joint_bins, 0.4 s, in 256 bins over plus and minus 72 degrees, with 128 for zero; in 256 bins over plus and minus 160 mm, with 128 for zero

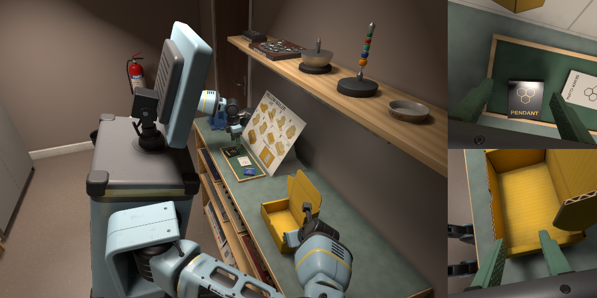R joints 103 51 -104 108 112 -45 -45, 447 -129 76, 2 63 -78, 100 -3 0, 44. L joints 120 75 -119 92 92 -72 17, 452 520 67, 8 1 -100, 3 -100 0, 76. Torso joints 487. Base. Camera 79 -664 848, 21 81 -55, 96 -27 -3

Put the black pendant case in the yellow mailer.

128 128 128 128 128 128 128 103 129 131 128 133 125 127 137 176 128 128 128 128
